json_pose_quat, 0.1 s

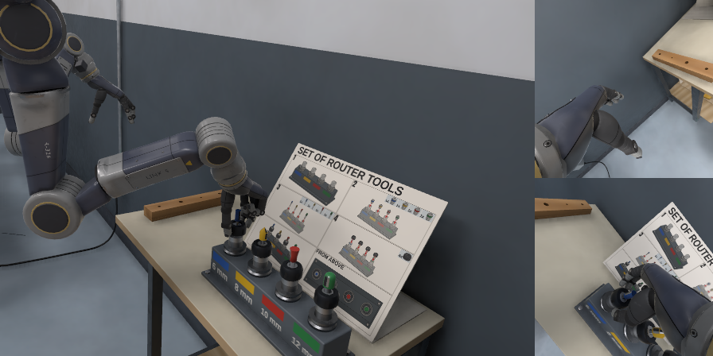R 437 -295 132, -1 -1 -100, 93 36 -1, 47, tips 15 16 124, 24 77 125, 6 78 125, -10 40 66, -21 39 59. L 383 339 219, 0 0 -100, -98 19 0, 96, tips 15 12 123, 21 -106 124, 4 -106 125, -13 -107 122, -28 -104 102. Base. Camera -28 -929 529, 61 72 -34, 78 -61 11
{"right": {"position": [0.437, -0.295, 0.132], "rotation": [0.000, -0.568, -0.823, 0.004], "gripper": 0.047, "thumb": [0.015, 0.016, 0.124], "index": [0.024, 0.077, 0.125], "middle": [0.006, 0.078, 0.125], "ring": [-0.010, 0.040, 0.066], "little": [-0.021, 0.039, 0.059]}, "left": {"position": [0.383, 0.339, 0.219], "rotation": [0.001, 0.636, -0.772, 0.001], "gripper": 0.096, "thumb": [0.015, 0.012, 0.123], "index": [0.021, -0.106, 0.124], "middle": [0.004, -0.106, 0.125], "ring": [-0.013, -0.107, 0.122], "little": [-0.028, -0.104, 0.102]}, "base": [0.000, 0.000, 0.000]}

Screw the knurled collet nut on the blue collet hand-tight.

{"right": {"position": [0.437, -0.296, 0.133], "rotation": [-0.001, -0.360, -0.933, 0.000], "gripper": 0.046, "little": [-0.022, 0.039, 0.059]}}
